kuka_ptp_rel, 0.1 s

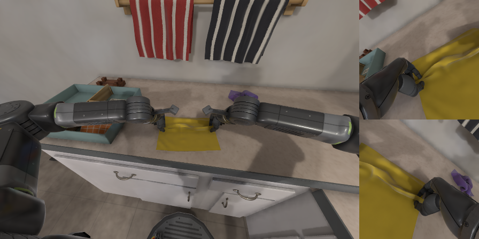R joints 93 41 -93 115 57 -68 76, 480 -81 13, -2 14 -99, 99 14 0, 0, tips 16 36 122, 17 58 123, 7 44 66, -10 40 59, -21 40 54. L joints 90 49 -90 125 52 -79 89, 452 141 12, 1 -14 -99, -99 -13 1, 0, tips 16 -36 122, 16 -58 123, 7 -44 67, -9 -40 60, -21 -40 53. Torso joints 301. Base. Head 8 42. Camera 90 12 430, 71 10 -69, 14 -99 0

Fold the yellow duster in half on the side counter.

R: GRIP(6.3)
R: SET_thumb({thumb_x -0.2, thumb_y -1.1, thumb_z -0.5})
R: SET_little({little_x -0.5, little_y 0.2, little_z 0.9})
L: GRIP(7.7)
L: SET_index({index_x -0.2, index_y -1.2, index_z 0.4})
L: SET_middle({middle_x 0.1, middle_y -0.1, middle_z 2.0})
L: SET_ring({ring_x 0.0, ring_y -1.0, ring_z 1.1})
L: SET_little({little_x -0.5, little_y -0.2, little_z 1.0})
